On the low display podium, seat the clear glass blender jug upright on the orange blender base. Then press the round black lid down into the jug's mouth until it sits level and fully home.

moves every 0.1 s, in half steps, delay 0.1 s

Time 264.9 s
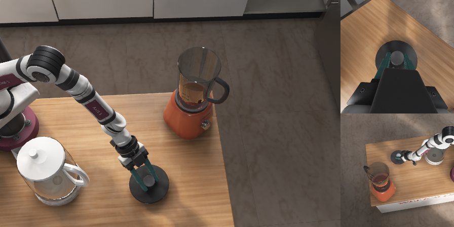C562 R501778332544576453427500432036

R513410511500496500500
R521400517500494500500
R529398522500492500500
R531398524500490500500
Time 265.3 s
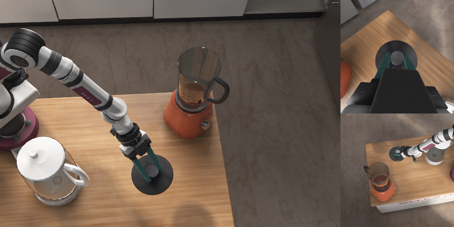C562 R505759335545577454429500429036

R531398524500490500500
R533398524500490500500
R533398524500492500500
R531398524500492500500
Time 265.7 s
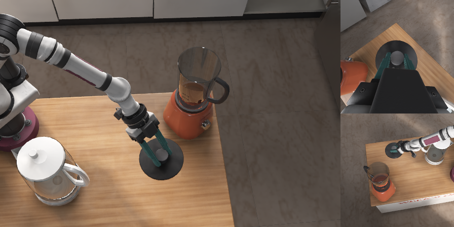C562 R511737340548577458434500425036

R531400524500490500500
R530398526500490500500
R530400526500490500500
R532404534498488498500
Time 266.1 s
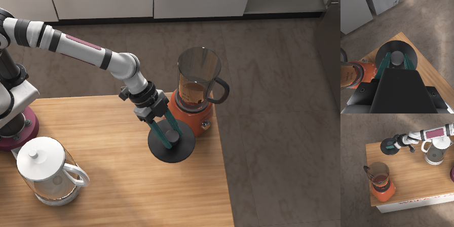C562 R517716345550577461439500421036

R533408544498486498500
R536418558500484500500
R538430572500482500500
R537446586500480498500
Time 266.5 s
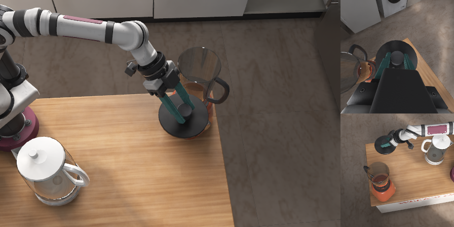C562 R524697356554577466447500415036

R534462596500478498500
R532480602500476498500
R530494604500476498500
R528504602500478498500
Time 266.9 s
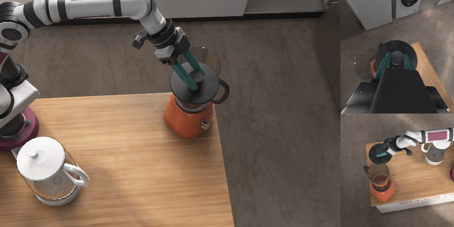C562 R531690377559577475461500408036

R524512594500480500500
R517512573500484500500
R513508549500488498500
R506506524
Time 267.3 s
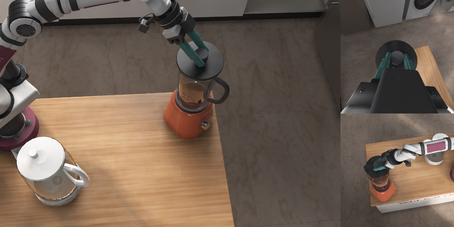C562 R535692394562577482473499404036

hold
hold
R500500500
R500502500
R500514500502500500500
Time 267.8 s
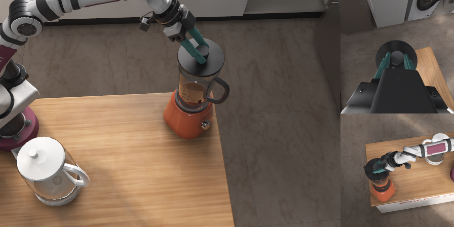C562 R536692396563576484475500403036

R502524498504500500500
R502528498
R500526500
R498522500
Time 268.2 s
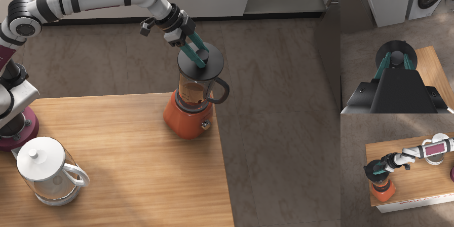C562 R536697396562577485475501403036

R498518500
R500514500500500502500
R500512500
hold
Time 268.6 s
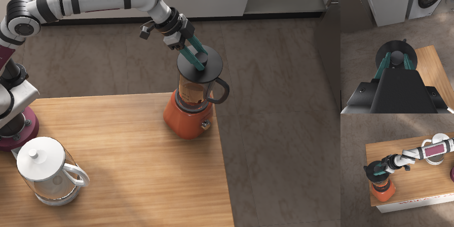C562 R536700396562577485475501403036

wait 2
R502508500
R502504500500500502524
hold
R500502500
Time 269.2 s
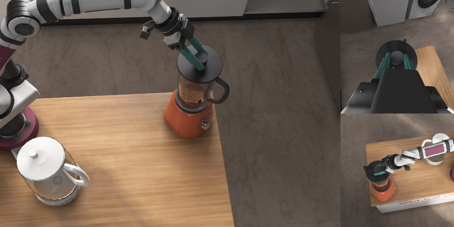C562 R536700396562577485475501403036

R500500500
hold
hold
R498498500
R492486501
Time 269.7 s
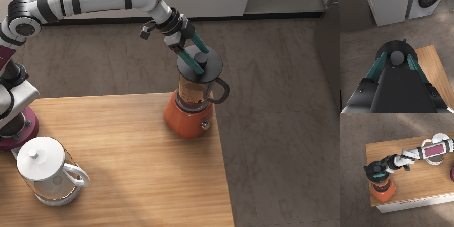C562 R536700396562577485475501403060

R484470505
R473450508
R465438508
R461434508
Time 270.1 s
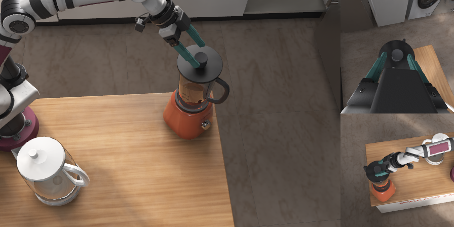C562 R530690397562577485475501403060

R465438508
R473450508
R482468505
R490484501
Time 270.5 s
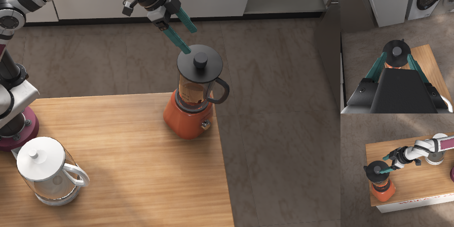C562 R525681399562577485475501403060

hold
hold
hold
hold
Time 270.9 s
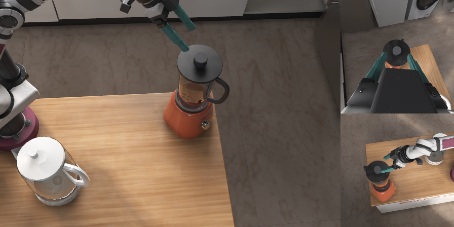C562 R524679399562577485475501403060

hold
hold
hold
hold
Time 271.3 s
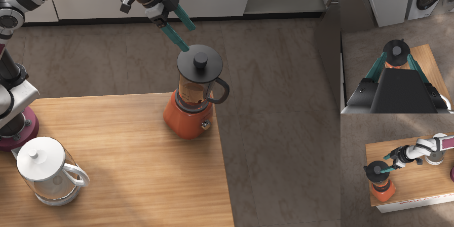C562 R524679399562577485475501403060

hold
hold
hold
hold
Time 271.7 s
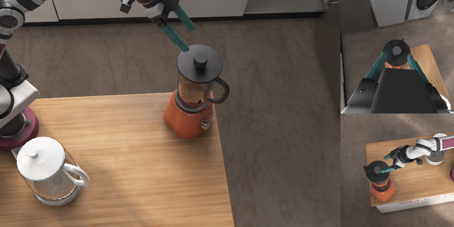C562 R524679399562577485475501403060

done
